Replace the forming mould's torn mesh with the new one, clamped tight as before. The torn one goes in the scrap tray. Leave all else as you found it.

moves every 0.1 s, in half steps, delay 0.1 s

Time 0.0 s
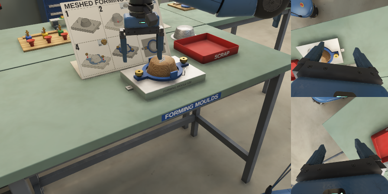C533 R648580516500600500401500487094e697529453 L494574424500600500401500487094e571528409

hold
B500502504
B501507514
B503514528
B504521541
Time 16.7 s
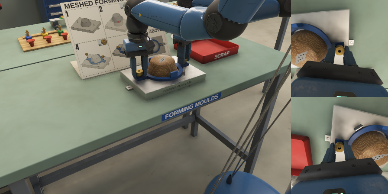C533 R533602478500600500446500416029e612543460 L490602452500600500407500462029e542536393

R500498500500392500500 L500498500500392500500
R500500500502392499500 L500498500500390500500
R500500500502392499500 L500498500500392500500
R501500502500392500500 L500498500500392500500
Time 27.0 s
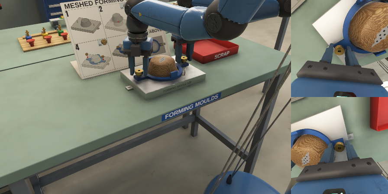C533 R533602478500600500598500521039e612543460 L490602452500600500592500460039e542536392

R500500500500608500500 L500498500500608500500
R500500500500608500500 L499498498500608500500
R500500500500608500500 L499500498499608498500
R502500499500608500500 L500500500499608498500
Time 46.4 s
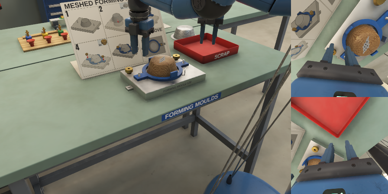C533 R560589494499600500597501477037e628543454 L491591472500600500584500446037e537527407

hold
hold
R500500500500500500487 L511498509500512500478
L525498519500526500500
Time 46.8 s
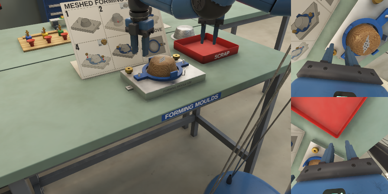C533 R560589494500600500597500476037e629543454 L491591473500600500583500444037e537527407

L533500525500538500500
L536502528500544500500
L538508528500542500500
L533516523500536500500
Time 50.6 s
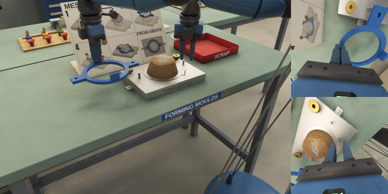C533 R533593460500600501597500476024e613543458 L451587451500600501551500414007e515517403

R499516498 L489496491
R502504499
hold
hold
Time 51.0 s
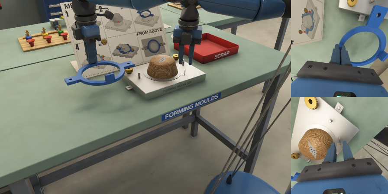C533 R533595460500600500597500476024e613543458 L449587450500600501551501414007e514516403

R500516500
R500532500
R500536500
R500532500 L500496500497500499500
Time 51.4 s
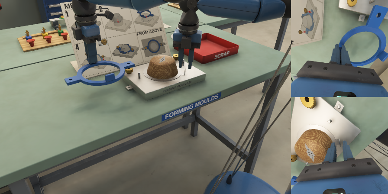C533 R532601460500600500597500476024e613543458 L449587450500600501551501414007e514516403

R502524499
R502518499 L502498499
hold
hold
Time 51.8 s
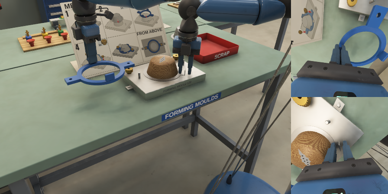C533 R533605460500600500597500476024e613543458 L449587450500600500551500414007e513516403

hold
R500500500500500500476
hold
hold
hold
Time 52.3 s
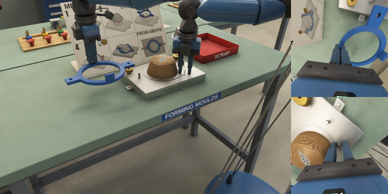C533 R533605460500600500597500476021e613543458 L449587450500600500551500414007e513516403

hold
hold
R502486499
R502466499
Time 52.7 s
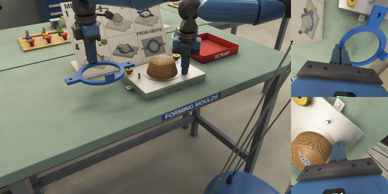C533 R533605460500600500597500476001e613543458 L449587450500600500551500414007e513516403

R504444505
R511426513
R527436533
R546468557
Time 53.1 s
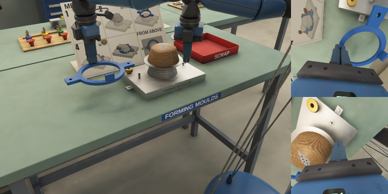C533 R535590464499600500597501476001e615543459 L449587450500600500551500414007e513516403

R559492573
R561498577
R561500577
R561500577
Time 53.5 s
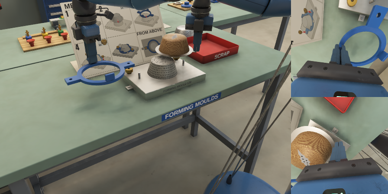C533 R548589481500600499597500476001e624543457 L449587450500600500551500414007e513516403

R560500575
R560500575
R561500577
R561500579
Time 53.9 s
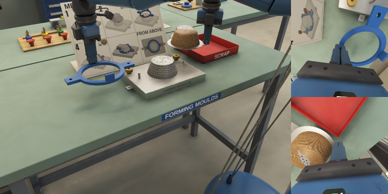C533 R562589498499600499597500476001e628543454 L449587450500600500551500414007e513516403

R561502579
R561500577
R561504577
R558514576
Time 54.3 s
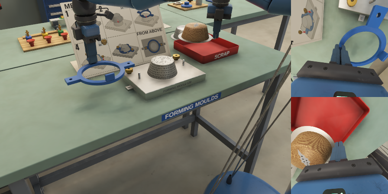C533 R573589513499600499597501476001e626543453 L449587450500600500551500414007e513516403

R551534568
R540560552
R526574534
R511576515
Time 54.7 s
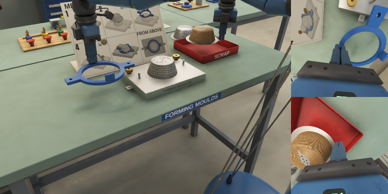C533 R584602526500600499597500476001e622543456 L449587450500600500551500414007e513516403

R503562503
R502542499
R500522500
R500508500
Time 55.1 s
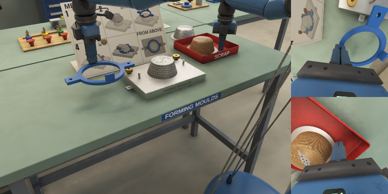C533 R584611527500600500597500476001e622543457 L449587450500600500551500414007e513516403

hold
hold
R501500497500500500523
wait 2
R500500500
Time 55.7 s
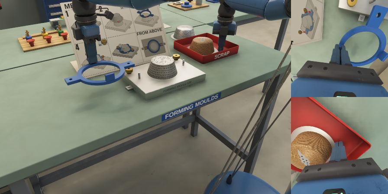C533 R584612527500600500597500476006e622543457 L449587450500600500551500414007e513516403

hold
hold
R500486500
R500464500
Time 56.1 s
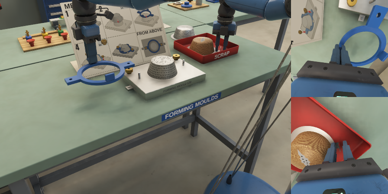C533 R584612527500600500597500476024e622543456 L449587450500600500551500414007e513516403

R499440509
R493422525
R485434551
R476464577
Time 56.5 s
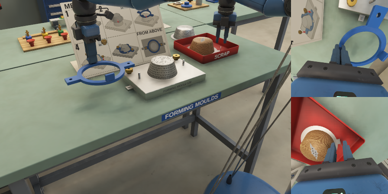C533 R583598531500600501597500476024e619543462 L449587449500600500551500414007e513516403

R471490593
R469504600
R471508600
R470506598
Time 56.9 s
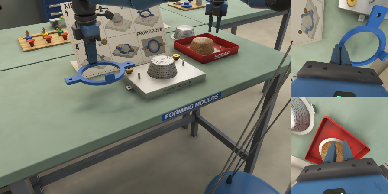C533 R577596549500600500597500476024e612541477 L449587450500600500551500414007e513516403

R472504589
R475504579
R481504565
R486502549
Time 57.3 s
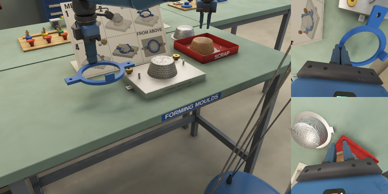C533 R571597569500600499597500476024e604533496 L449587450500600500551500414007e513516403

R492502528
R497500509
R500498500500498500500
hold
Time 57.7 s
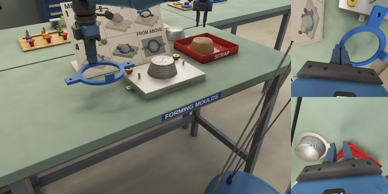C533 R569598576500600500597500476024e601529503 L449587450500600500551500414007e513516403

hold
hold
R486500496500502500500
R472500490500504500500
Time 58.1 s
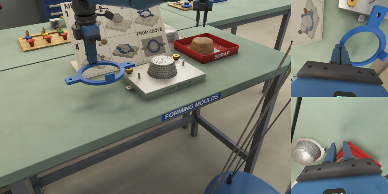C533 R569598576500600500597500477024e601528503 L449587450500600500551500414007e513516403

R458500486500504500500
R448506483500504500500
R455532485
R472556490501502502500
